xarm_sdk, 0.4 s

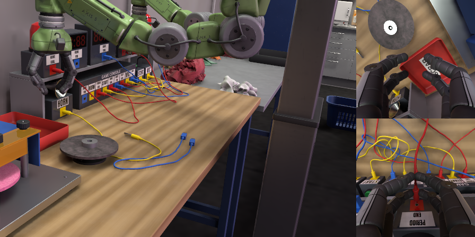R 564 -316 178, 3 0 -100, 1 100 0, 0, tips 18 -8 145, 18 6 145, -18 12 146, -18 -11 146. L 471 330 180, 0 0 -100, 64 77 0, 27, tips 19 22 147, 18 -21 146, -18 -21 146, -18 21 146. Base. Camera -165 1144 461, 32 -89 -32, -93 -36 9
right.set_servo_cartesian([564.1, -316.5, 178.1, 179.7, 1.6, 179.4])
right.set_gripper_position(0)
right.move_thumb(18.3, -7.6, 145.1)
right.move_index(18.4, 5.9, 145.2)
right.move_middle(-18.4, 11.8, 145.9)
right.move_ring(-18.4, -11.0, 145.8)
left.set_servo_cartesian([471.3, 329.9, 180.4, 179.8, -0.1, 140.4])
left.set_gripper_position(182)
left.move_thumb(18.8, 21.7, 146.6)
left.move_index(18.4, -21.3, 146.5)
left.move_middle(-18.4, -21.2, 146.3)
left.move_ring(-18.4, 21.3, 146.4)
base.move(0.0, 0.0, 0.0)

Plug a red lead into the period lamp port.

right.set_servo_cartesian([572.6, -316.2, 178.0, 179.8, 2.0, 179.4])
right.move_thumb(18.4, 2.2, 140.2)
right.move_index(18.4, -9.4, 137.3)
right.move_middle(-18.4, -5.4, 138.0)
right.move_ring(-18.4, 5.7, 138.0)
left.set_servo_cartesian([471.2, 329.9, 180.4, 179.9, -0.1, 140.4])
left.set_gripper_position(184)
left.move_thumb(18.8, 21.8, 146.3)
left.move_index(18.4, -22.0, 146.8)
left.move_middle(-18.4, -21.4, 146.4)
left.move_ring(-18.4, 21.5, 146.4)
